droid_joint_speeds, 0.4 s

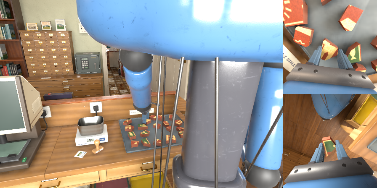R joints 11 -23 137 0 -114 19, 273 -252 98, 0 0 -100, 50 87 0, 38. L joints 1 35 53 0 -88 74, 635 228 30, 0 0 -100, -97 25 0, 51. Torso joints 691. Base. Camera -495 133 642, 94 11 -34, 12 -99 0

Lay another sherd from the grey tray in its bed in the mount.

[0.00, -0.01, 0.01, 0.00, 0.00, 0.00, 0.98, 0.00, -0.06, 0.33, 0.00, -0.27, -0.02, 0.55, 0.000, 0.000, 0.000, 0.000]
